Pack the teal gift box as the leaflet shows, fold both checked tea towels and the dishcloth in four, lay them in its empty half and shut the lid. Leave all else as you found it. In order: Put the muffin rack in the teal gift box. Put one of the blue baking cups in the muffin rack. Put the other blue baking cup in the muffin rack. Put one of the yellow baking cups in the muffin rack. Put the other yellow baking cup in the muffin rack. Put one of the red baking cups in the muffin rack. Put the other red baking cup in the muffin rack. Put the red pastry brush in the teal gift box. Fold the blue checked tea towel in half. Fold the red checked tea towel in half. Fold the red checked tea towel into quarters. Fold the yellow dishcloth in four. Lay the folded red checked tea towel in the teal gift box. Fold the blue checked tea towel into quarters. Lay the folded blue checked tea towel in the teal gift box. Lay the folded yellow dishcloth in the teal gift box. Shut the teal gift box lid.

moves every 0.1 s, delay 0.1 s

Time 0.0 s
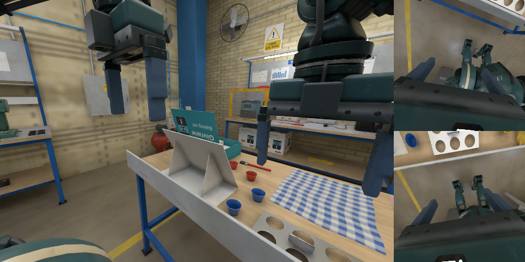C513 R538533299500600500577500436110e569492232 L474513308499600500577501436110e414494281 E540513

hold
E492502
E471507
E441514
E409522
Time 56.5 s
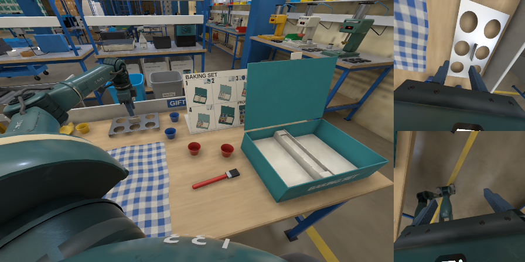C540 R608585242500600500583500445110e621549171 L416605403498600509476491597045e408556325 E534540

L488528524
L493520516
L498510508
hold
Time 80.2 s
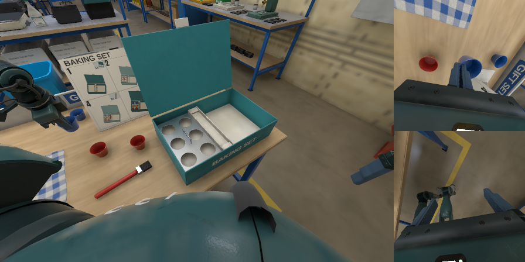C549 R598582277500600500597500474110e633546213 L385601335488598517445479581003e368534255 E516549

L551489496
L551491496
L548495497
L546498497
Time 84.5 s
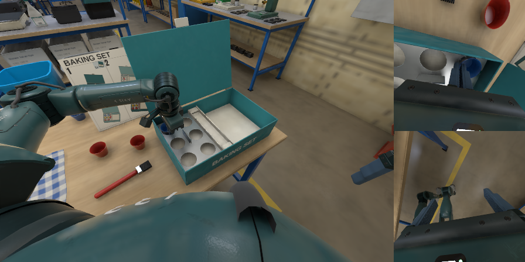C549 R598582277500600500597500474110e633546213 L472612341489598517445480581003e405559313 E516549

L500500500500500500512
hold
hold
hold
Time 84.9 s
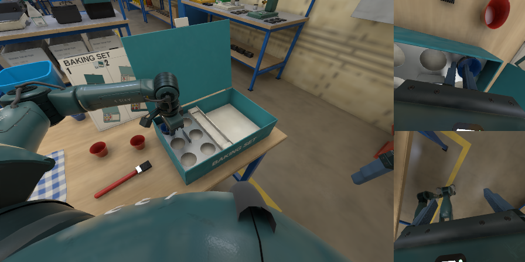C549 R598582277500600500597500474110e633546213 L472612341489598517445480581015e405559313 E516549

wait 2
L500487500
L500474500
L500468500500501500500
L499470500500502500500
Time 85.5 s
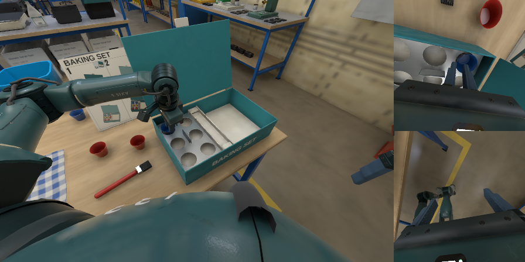C549 R598582277500600500597500474110e633546213 L472605341489598517445480581015e405557313 E516549

L494481500500505501500
L489494500500509501503
L480499501501510500500
L472500501501511500500
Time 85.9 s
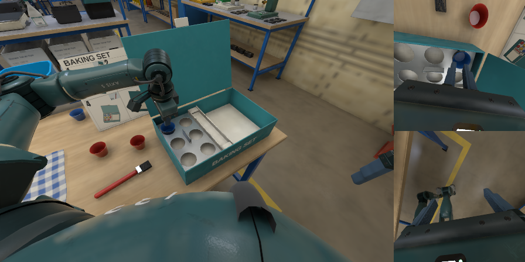C549 R598582277500600500597500474110e633546213 L469598341490598518453480586018e403553313 E516549

L464500500501511501500
L458500500501511501500
L453500501501511501500
L449500501500511501500
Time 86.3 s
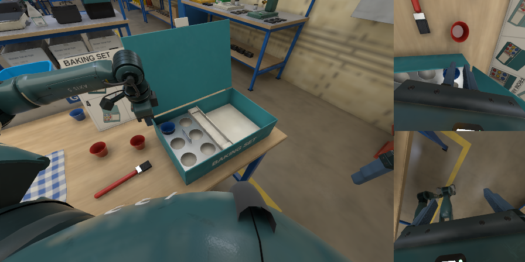C549 R598582277500600500597500474110e633546213 L452598341492597521468478592018e389551302 E516549

L446500501500511500500
L445500502501510500503
L445499504501510501500
L447499504501511501500
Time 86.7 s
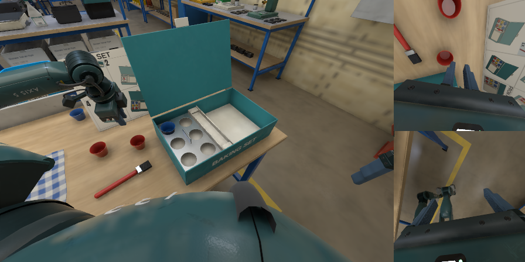C549 R598582277500600500597500474110e633546213 L428598341495597522484477596021e375545282 E516549

L450499505501511501500
L452500506501511501500
L455501507501511502500
L457501508501511503500
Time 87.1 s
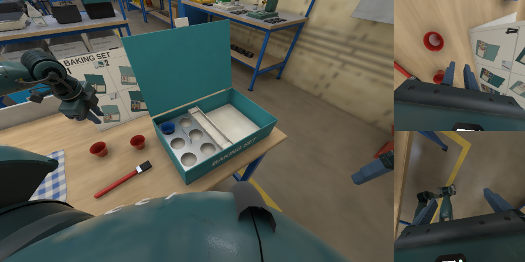C549 R598582277500600500597500474110e633546213 L407598343498597524500476597021e370539267 E516549

L457502509501512504500e497500489
L456504509500512505503e498501491
L455506510500511505500
L455508510501511505500
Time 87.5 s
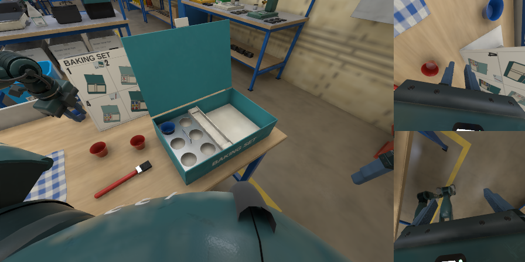C549 R598582277500600500597500474110e633546213 L385600347496597524520477595024e369538261 E516549

L456509512501512505500
L458509514501512505500
L462511517501512506500
L466512519500511506500
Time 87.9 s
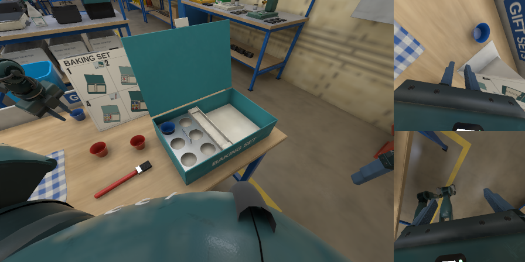C549 R598582277500600500597500474110e633546213 L368603352494596526537478590024e369538263 E516549

L472513522500510504500
L477514526501508503500
L481518529501504503500
L485521530
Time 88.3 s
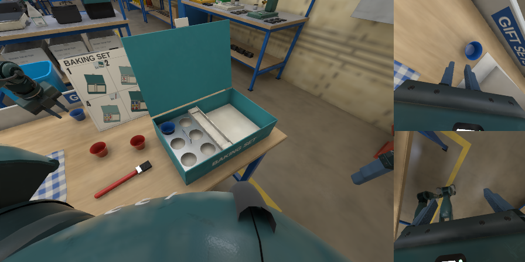C549 R598582277500600500597500474110e633546213 L355611363492596527550480584024e373544276 E516549

L490520525
L495514519
L498507510
hold
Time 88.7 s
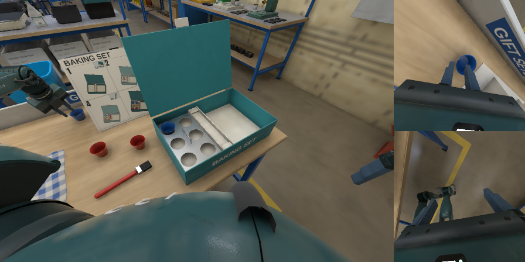C549 R598582277500600500597500474110e633546213 L352617371492596527550480584024e378549286 E516549

L500500500500500500500
hold
hold
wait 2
L499506500500500500497
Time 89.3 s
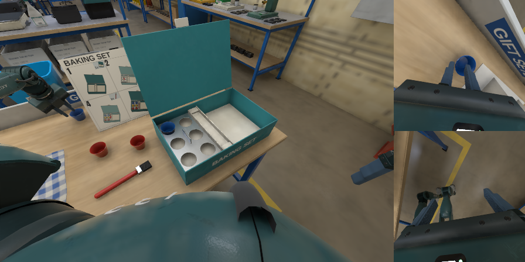C549 R598582277500600500597500474110e633546213 L352617372492596527550480584024e378549286 E516549

L499512500500500500494
L499516500
L499514500
L500508500
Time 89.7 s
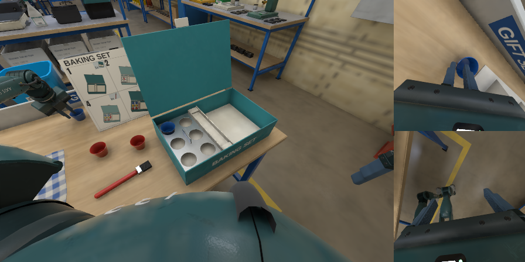C549 R598582277500600500597500474110e633546213 L352622371492596527550480584018e379551287 E516549

L500503500
hold
hold
L500500500500500500494
hold
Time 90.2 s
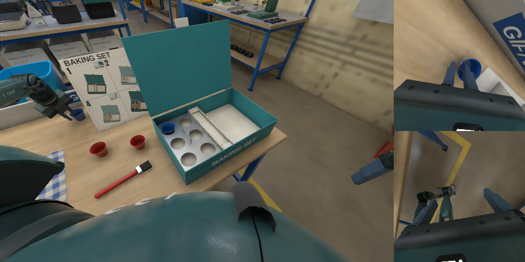C549 R598582277500600500597500474110e633546213 L352624372492596527550480584018e379551288 E516549

hold
L500499500500500500496
hold
L500500500500500500497
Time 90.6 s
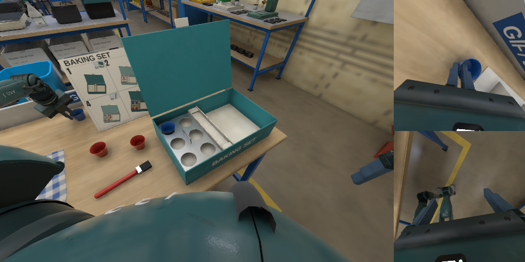C549 R598582277500600500597500474110e633546213 L352623371492596527550481584007e379551288 E516549

hold
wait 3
L500500500500500500504
L500498500
L501489498
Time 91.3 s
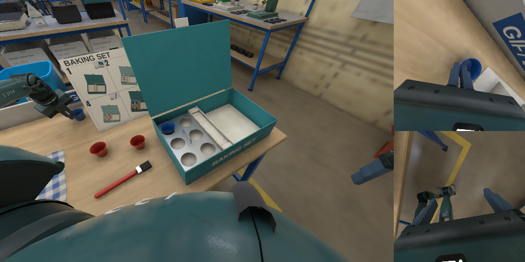C549 R598582277500600500597500474110e633546213 L352623371492596527550481584005e379551287 E516549

L503478496
L507471489
L511469481
L516471471
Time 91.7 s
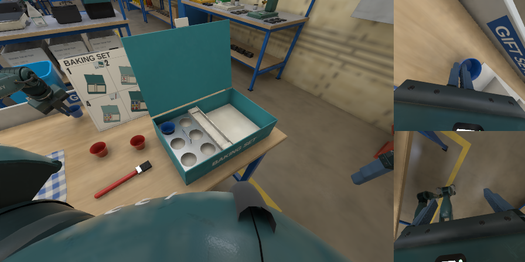C549 R598582277500600500597500474110e633546213 L354614368491596527550481584005e374545279 E516549

L520474464
L522479459
L523482458e490486457
L524485462e494490462
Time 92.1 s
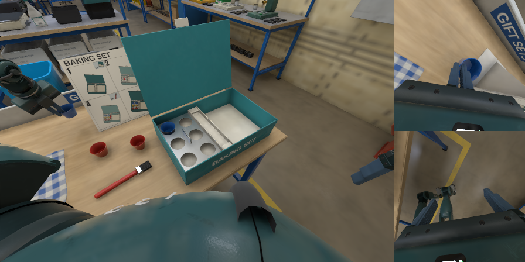C549 R598582277500600500597500474110e633546213 L361604355491596528550480584005e369539265 E516549

L526488467
L531490474
L538490481
L544491487
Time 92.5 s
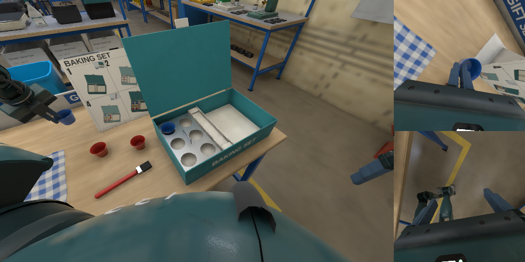C549 R598582277500600500597500474110e633546213 L373598340491596528550480584005e368535251 E516549

L549492491
L552493494
L553494497499501499500
L551496499
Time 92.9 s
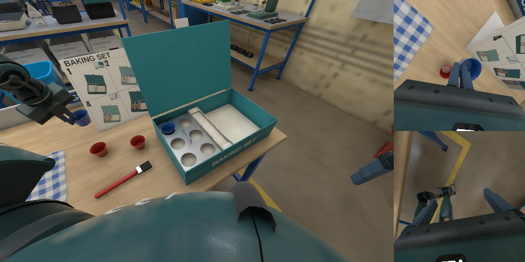C549 R598582277500600500597500474110e633546213 L394594336491596528550480584005e368534253 E516549

L550498499
L549499498
L549500498
L549500499499500500500
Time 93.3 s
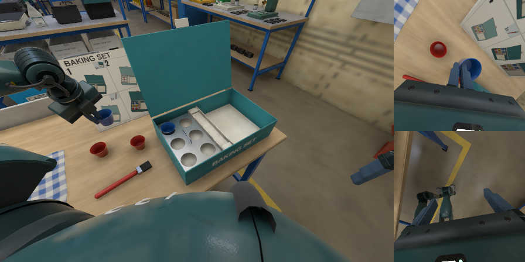C549 R598582277500600500597500474110e633546213 L416593336492596528550480584005e369538265 E516549

L550501499
L551501500
L550500501
L550500503e532513546
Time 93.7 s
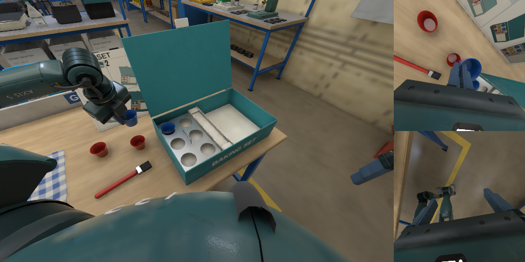C549 R598582277500600500597500474110e633546213 L438593336492596527550481584005e377546285 E516549

L548500505e535509543
L546500508
L543500511
L540501514
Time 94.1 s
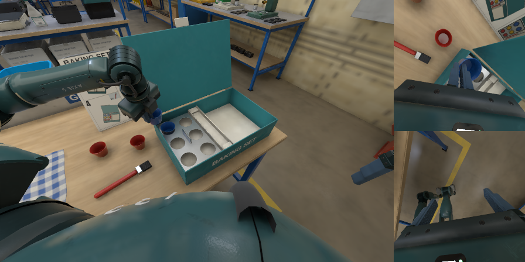C549 R598582277500600500597500474110e633546213 L459593338492596527550480584005e391551304 E516549

L536503517
L533514520
L530524520
L523525516
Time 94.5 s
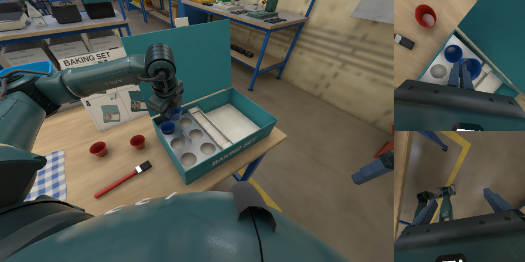C549 R598582277500600500597500474110e633546213 L475595346492596527550481584005e407554315 E516549

L515519512
L507510506
hold
hold
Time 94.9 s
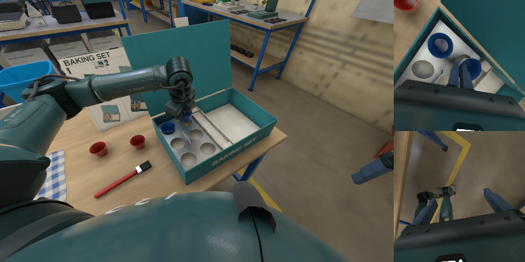C549 R598582277500600500597500474110e633546213 L482603351492596527550480584005e414558318 E516549

hold
L500503501
L500506502
L500510502
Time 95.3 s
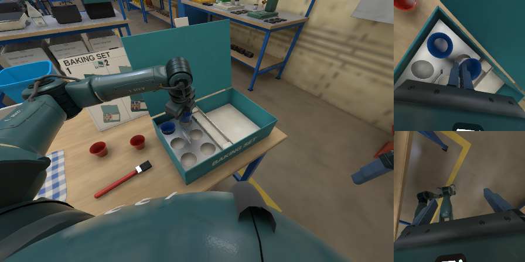C549 R598582277500600500597500474110e633546213 L482604352492596527550480584005e414558318 E516549

L500512501
L500512500
L500512500
L500510500
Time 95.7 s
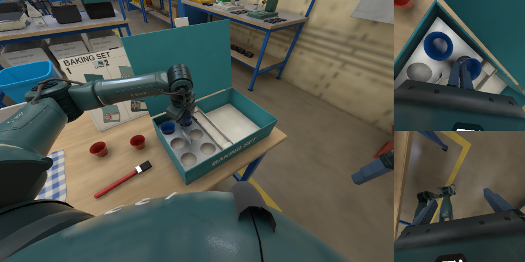C549 R598582277500600500597500474110e633546213 L482609352492596527550480584005e414561317 E516549

L500507500
hold
L500501500
hold
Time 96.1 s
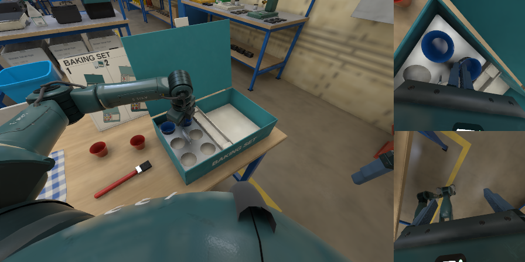C549 R598582277500600500597500474110e633546213 L482612352492596527550480584005e414561317 E516549

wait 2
L500502500
L500503500
L500504500
L500504500
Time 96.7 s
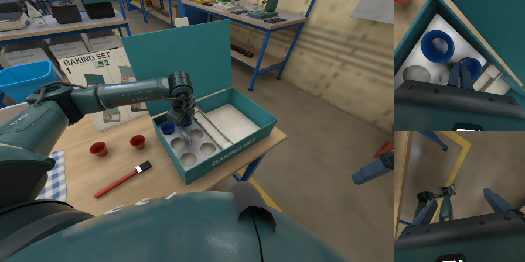C549 R598582277500600500597500474110e633546213 L482613352492596527550480584005e414562317 E516549

L500500500
hold
hold
hold
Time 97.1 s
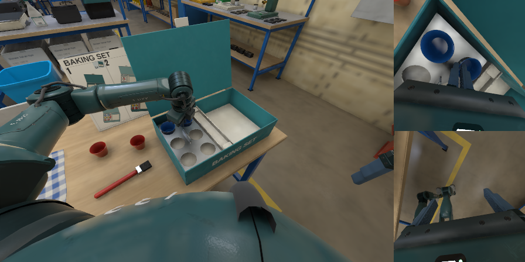C549 R598582277500600500597500474110e633546213 L482613352492596527550480584005e414562317 E516549

hold
hold
L500500500500500500510
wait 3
L499501499
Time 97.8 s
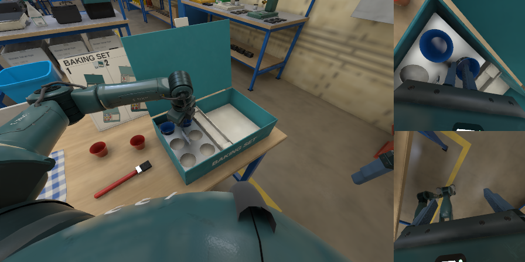C549 R598582277500600500597500474110e633546213 L483612352492596528550480584015e414562317 E516549

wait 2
L499488499
L499476499
L500468500
L500469500499499500500
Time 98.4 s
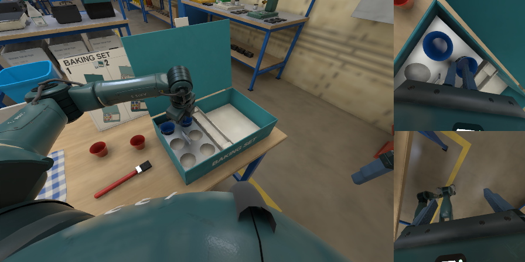C549 R598582277500600500597500474110e633546213 L482606352492596528550480584015e414558318 E516549

L495479499499494499500
L489490497499489498503
L480496494499487497500
L473498491499487497500
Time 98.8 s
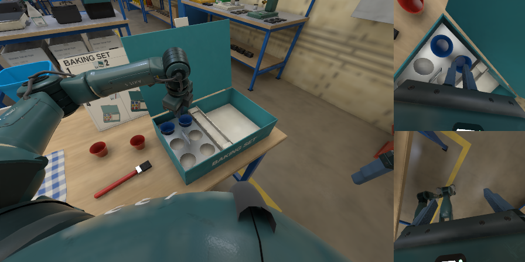C549 R598582277500600500597500474110e633546213 L480598351492596526543480588017e413556318 E516549

L465498488499487497500
L459498486499487498500
L454498486499487498500
L451499485499487497500
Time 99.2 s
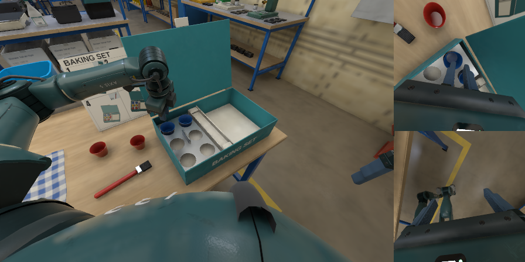C549 R598582277500600500597500474110e633546213 L463597345491597523521480596018e395554307 E516549

L448499485499487497503
L447499485499487497500
L448499486499487497500
L450499487499487498500
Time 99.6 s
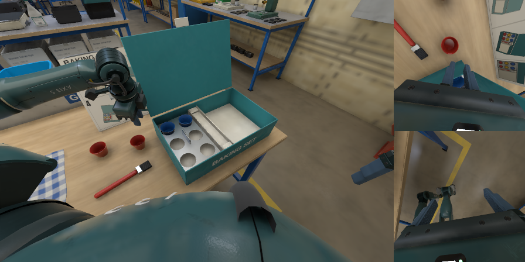C549 R598582277500600500597500474110e633546213 L443597339492598520503480598021e382550292 E516549

L453499489499488498500
L456500491499488498500
L458500493500488498500
L459500494500489499500
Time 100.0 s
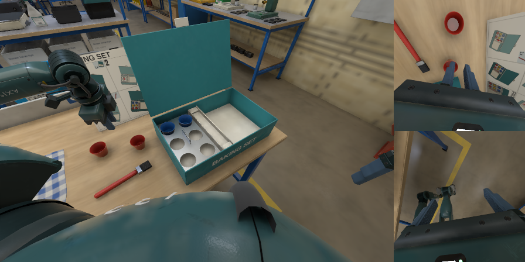C549 R598582277500600500597500474110e633546213 L422596334492598518484481597021e372542273 E516549

L459501495500489500500
L459502496500489500500
L459502497501489500500e497492476
L459502497501489499503
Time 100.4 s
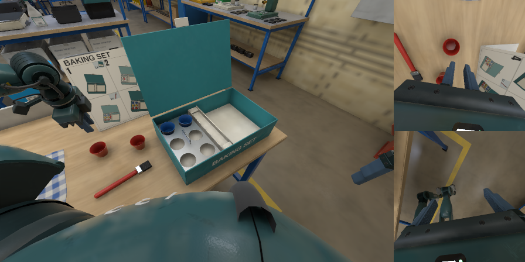C549 R598582277500600500597500474110e633546213 L402597331490598516466481592021e368534257 E516549

L458502498501489499500
L458502499501489500500
L458503500501489500500
L458503500500489500500
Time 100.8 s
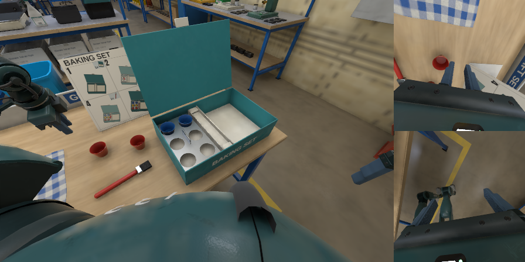C549 R598582277500600500597500474110e633546213 L384598330488598516451480585024e368531250 E516549

L457504501500489500500
L458504502501490499500
L458504502501489499500e500502500
L460504503501489500500e499506502
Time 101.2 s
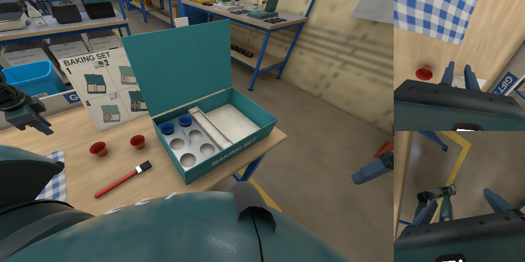C549 R598582277500600500597500474110e633546213 L368600330487598514439481577024e368530249 E516549

L468503503501492500500e499505504
L477503502501495500500
L489502501500497501500
L497500500
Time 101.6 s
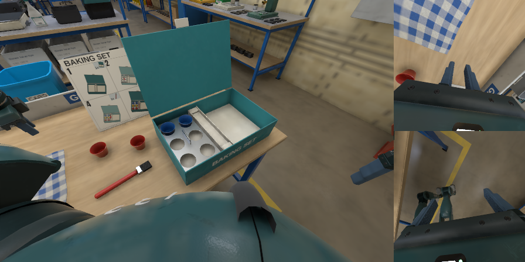C549 R598582277500600500597500474110e633546213 L353602331486598514429481568024e368532250 E516549

hold
hold
E502500
E519498
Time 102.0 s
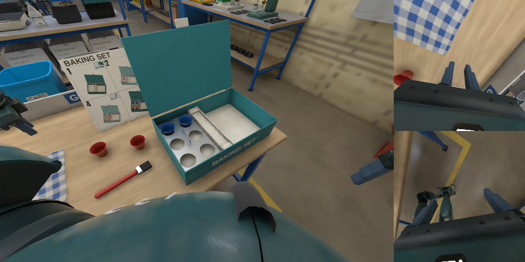C549 R598582277500600500596500474110e633546213 L353602331485598513429480568024e368532250 E516549

E548495
E577491
E592490
E585491
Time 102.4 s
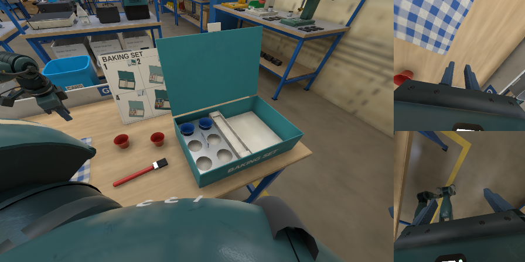C547 R606583255500600500589500454110e627547185 L378602360488598516445480581024e376533277 E528547

E558494
hold
hold
hold
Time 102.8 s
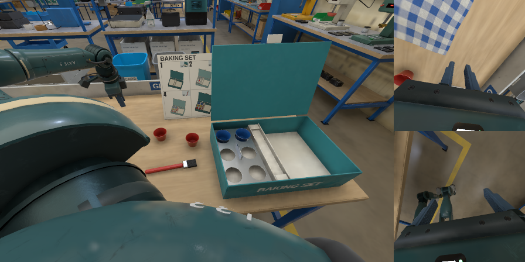C546 R609583227500600500574500433110e612547154 L414603386493598519467480592024e392533307 E543546

hold
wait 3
B497502500
B492507500
B486512500
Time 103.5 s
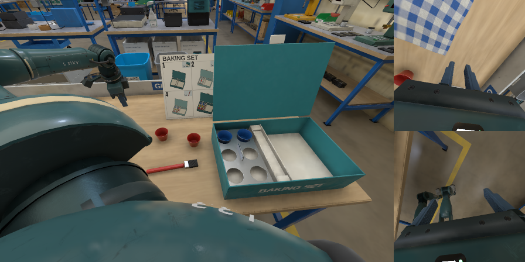C546 R609583226500600500574500433110e611547154 L415603386493598519467480592024e392533307 E543546

B480517500
B475521500
B470526500
B466529501
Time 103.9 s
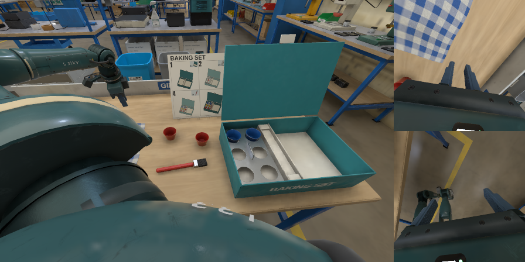C546 R609583226500600500574500433110e611547154 L415603386493598519467480592024e392533307 E543546

B463532501
B460534500
B458535500
B457536500
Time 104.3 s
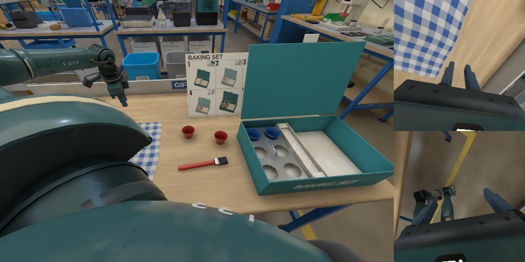C546 R609583226500600500574500433110e611547154 L415603386493598519467480592024e392533307 E543546

B458537500
B459536500
B460534501
B462532501
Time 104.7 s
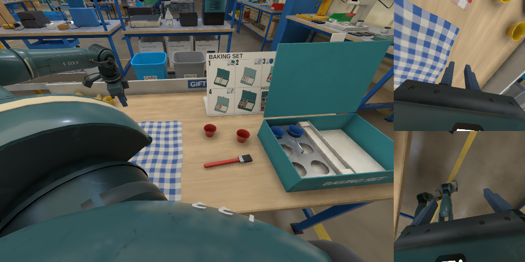C546 R609583226500600500574500433110e609547153 L415603386493598518467480592024e390533306 E543546

B465530500
B469526500
B474522500
B479518500
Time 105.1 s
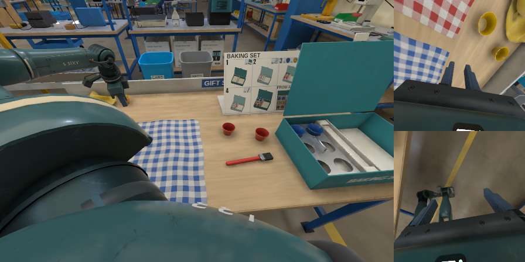C546 R609583226500600500574500433110e612547154 L415603386493598519467480592024e393533307 E543546

B485513500
B491508500
B496503500
hold
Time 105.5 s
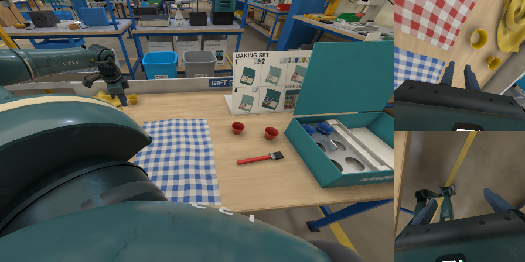C546 R609583226500600500574500433110e612547154 L415603386493598519467480592024e393533307 E543546

hold
hold
hold
L497501513
